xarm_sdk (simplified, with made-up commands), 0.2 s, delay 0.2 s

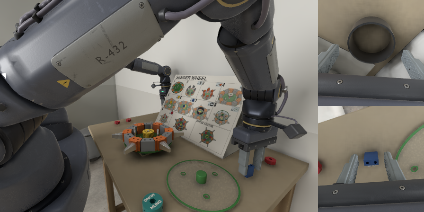R 573 -292 29, 0 0 -100, -99 13 0, 44. L 677 296 64, 6 -11 -99, 84 54 -1, 110. Base. Camera 175 -487 300, 47 85 -24, 87 -49 -2
right.set_servo_cartesian([572.5, -292.1, 28.9, -179.9, -0.2, -97.5])
right.set_gripper_position(342)
left.set_servo_cartesian([676.7, 296.2, 64.3, -179.7, 7.1, 122.8])
left.set_gripper_position(850)
base.move(0.0, 0.0, 0.0)

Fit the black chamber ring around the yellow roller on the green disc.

right.set_servo_cartesian([572.1, -291.3, 27.0, -180.0, -0.3, -97.5])
right.set_gripper_position(33)
left.set_servo_cartesian([676.7, 296.1, 64.3, -179.7, 7.2, 122.8])
